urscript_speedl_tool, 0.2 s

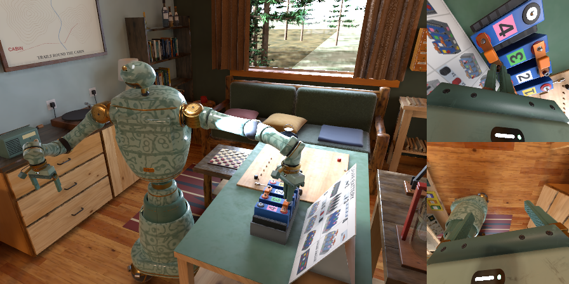R -814 754 1163, 1 100 9, -98 0 17, 110. L 275 655 916, 1 100 0, -41 1 91, 9. Base. Camera 802, -1 41 91, 100 2 0

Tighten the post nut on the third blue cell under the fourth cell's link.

speedl(in_tool([0.000, 0.000, 0.000, 0.00, 0.00, 0.00]), a=5) # right
rq_move(0) # right
speedl(in_tool([0.000, 0.000, 0.000, -0.01, -0.01, 2.04]), a=5) # left
rq_move(254) # left
set_base([0.000, 0.000, 0.00])
